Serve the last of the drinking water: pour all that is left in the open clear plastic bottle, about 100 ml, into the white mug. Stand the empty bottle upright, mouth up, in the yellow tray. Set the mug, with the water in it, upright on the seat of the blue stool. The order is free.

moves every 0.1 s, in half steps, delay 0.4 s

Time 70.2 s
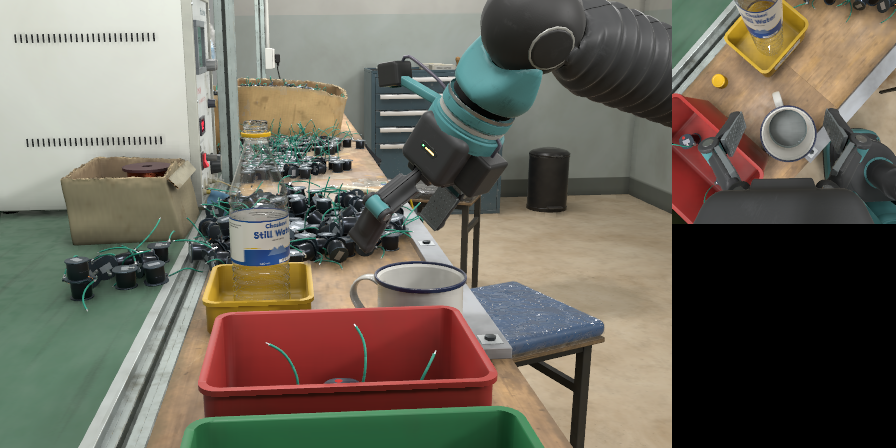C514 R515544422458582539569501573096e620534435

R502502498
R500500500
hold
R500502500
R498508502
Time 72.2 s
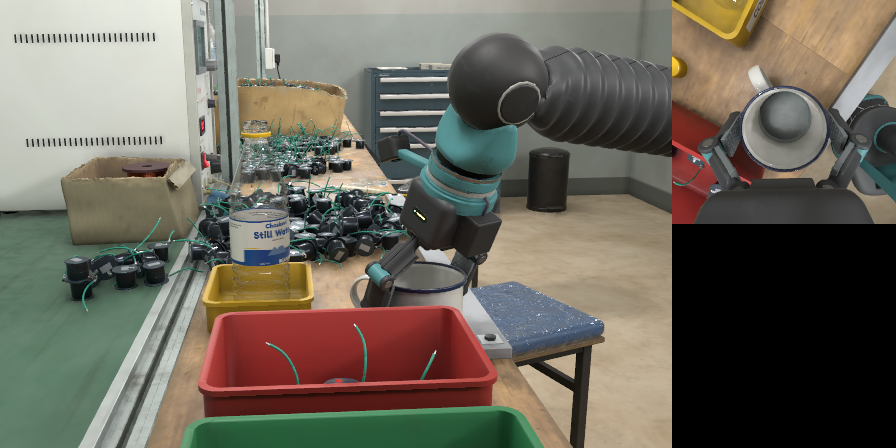C514 R519561420476592532580500560096e619534437

hold
hold
hold
R500488502
R502474502
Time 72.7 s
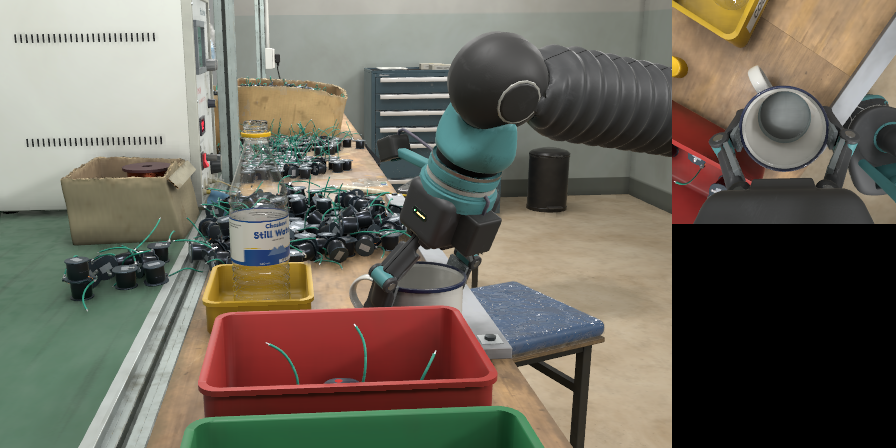C514 R519561420476592532580500560084e619534437

R510454500
R520442501
R527452502
R527474502
hold
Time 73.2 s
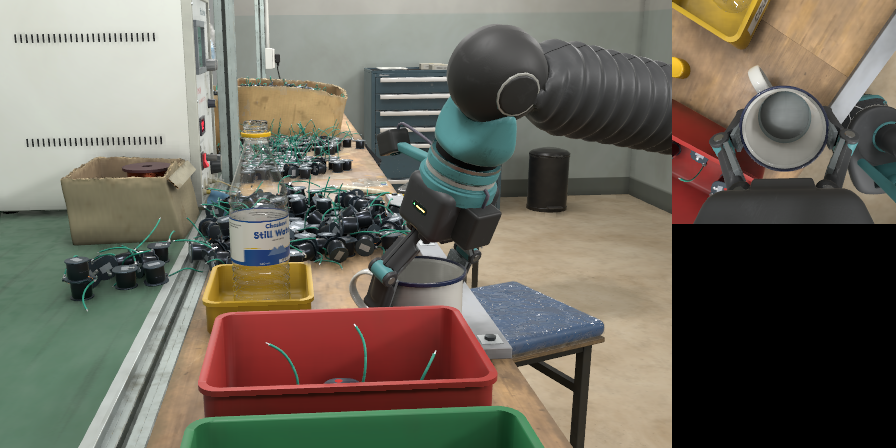C514 R519559420476592532580500560083e618534436

R506498499
hold
hold
R506498511500502500500
R514498524
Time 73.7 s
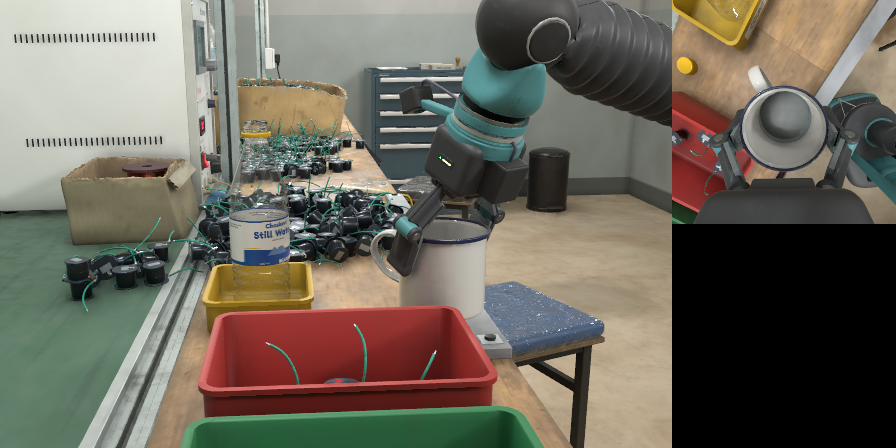C514 R525549420476592532580500560083e621533437

R527496546500504500500
R538498563500504500500
R551496583500506500500
R556496593500508500500
R559496598500508500500
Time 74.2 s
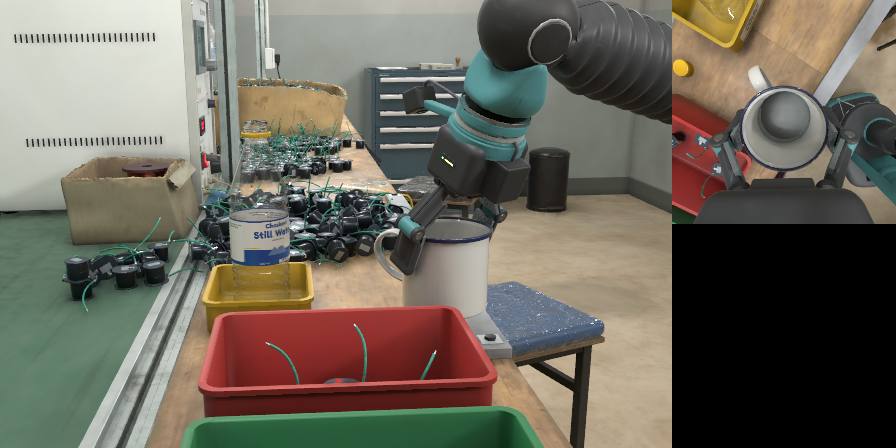C514 R526550422476592532581500559083e623532438

R559498598500508500500
R559498598500508500500
R557498599502506500500
R555502599502508498500
R552506601500508498500
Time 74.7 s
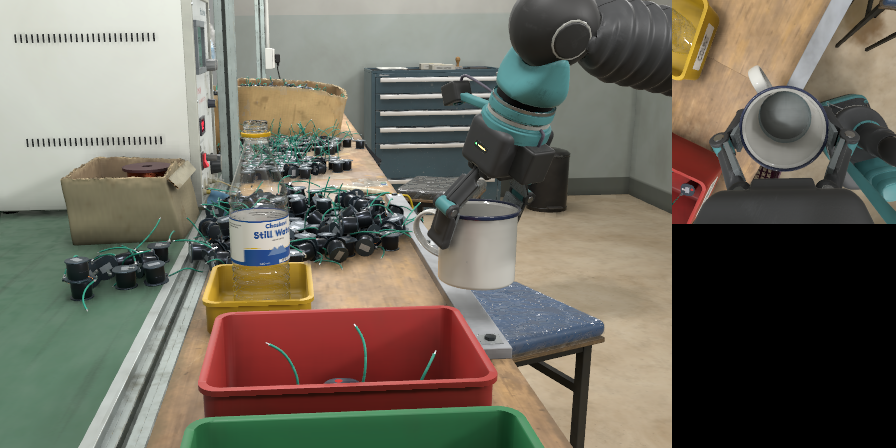C514 R539550444478592533584500554083e641525449

R548512602500508500500
R546516602502508500500
R540522603502508500500
R534526604502508500500
R530532605502508500500
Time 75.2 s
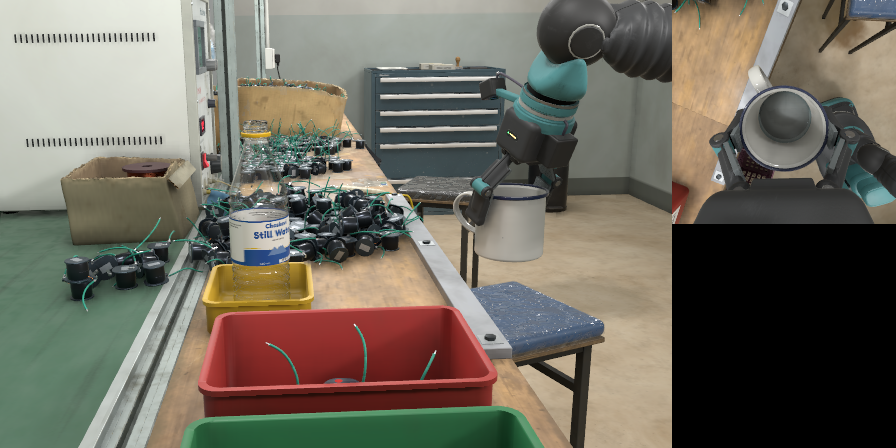C514 R554551471481592534587500549083e658522455

R528536603502508500500
R524540604500508500500
R522542604500508500500
R520544604502508500500
R520542604502508500500
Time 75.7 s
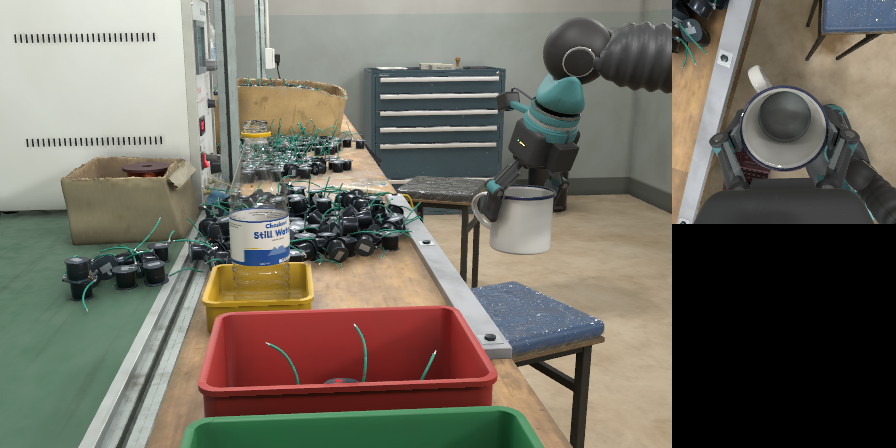C514 R564558499483592536591500542083e666522455

R520542604502508500500
R520544604502508500500
R519544602502508500500
R520544604502508500500
R522542604502508500500
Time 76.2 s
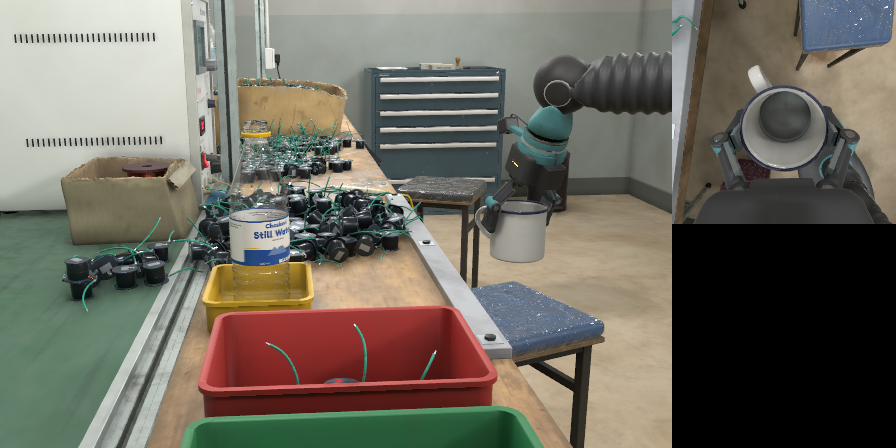C514 R570569526485592537593501536083e662522457

R522542604500508500500
R520542604500508500500
R518544607502508500500
R520544604502508500500
R520544604502508500500
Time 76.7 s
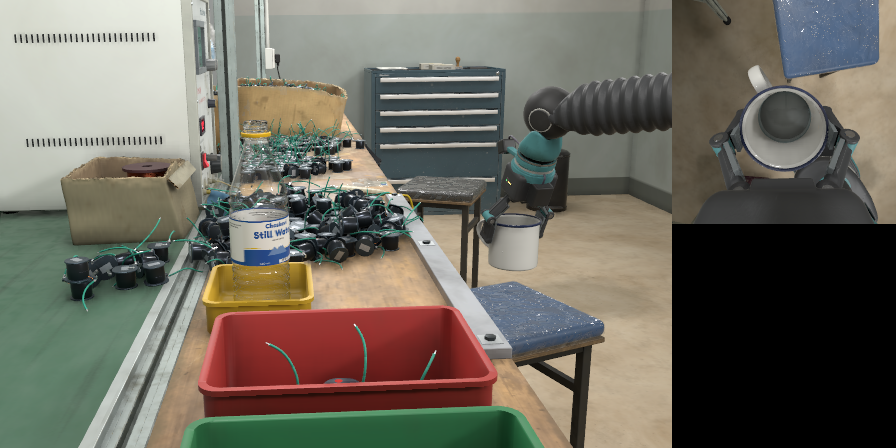C514 R575580551488592538596500529083e653523466

R520544604502508500500
R520544606502508500500
R520544606500508500500
R520544604500508500500
R519546602502508500500
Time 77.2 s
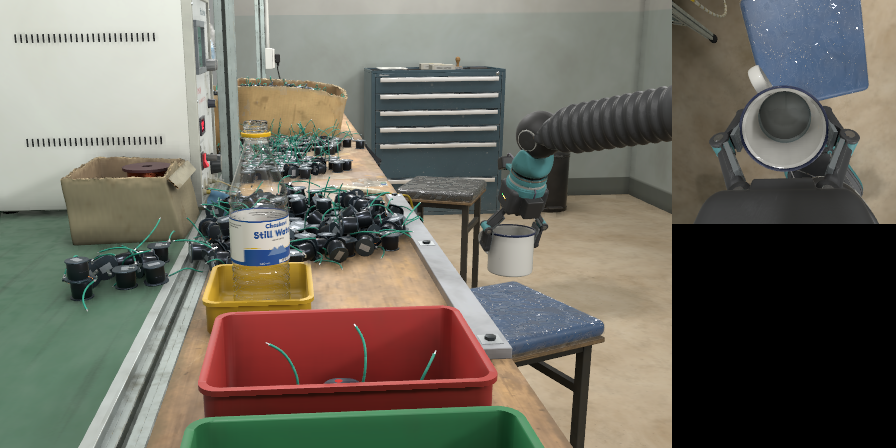C514 R582593581491592538598500521083e644527482

R519550596502506500500
R513562575502504500500
R508570551502504500500
R502570526
R499564508
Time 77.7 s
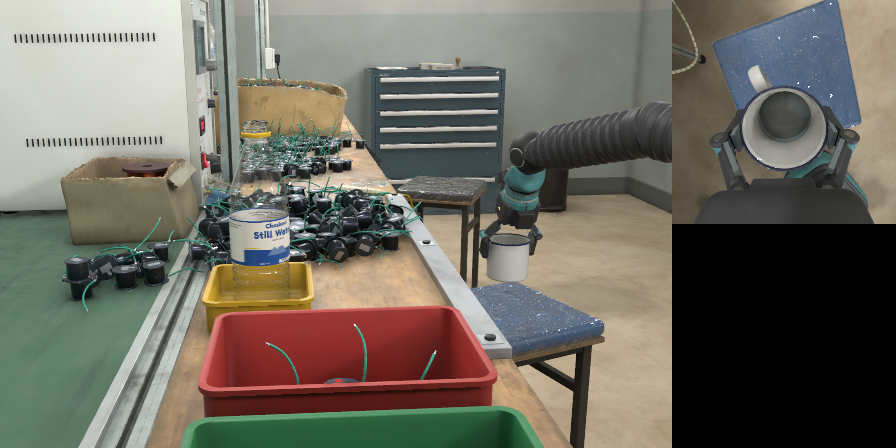C514 R588605609494592539599500514083e638537503

R498544500
R498528498
hold
hold
hold
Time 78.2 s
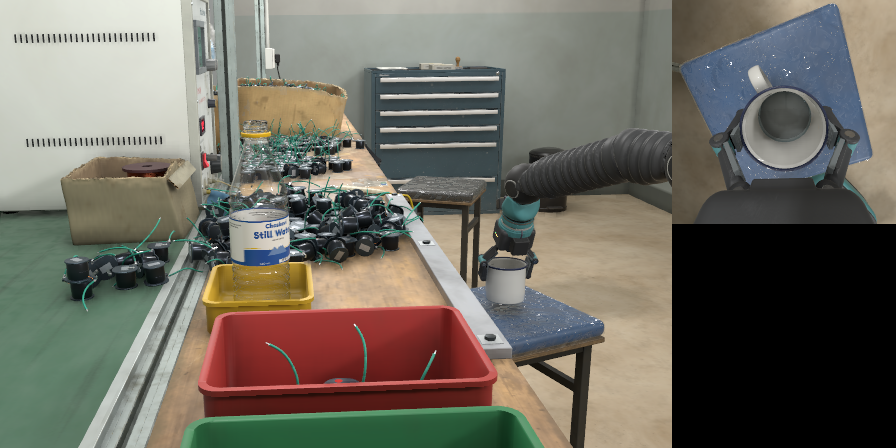C514 R590622621495592540599500511083e635545514

R500502500500500500512
hold
hold
hold
hold
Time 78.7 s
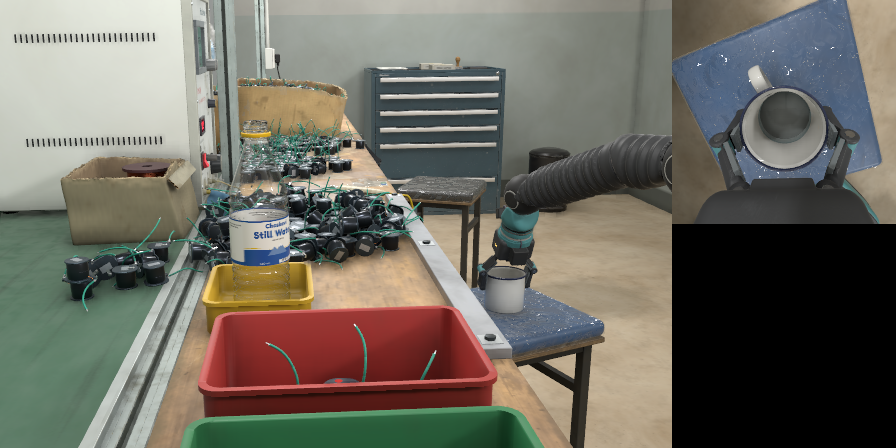C514 R590626620495592540599500512083e634546515

hold
R500494498
R501482492
R502460484
R504436473
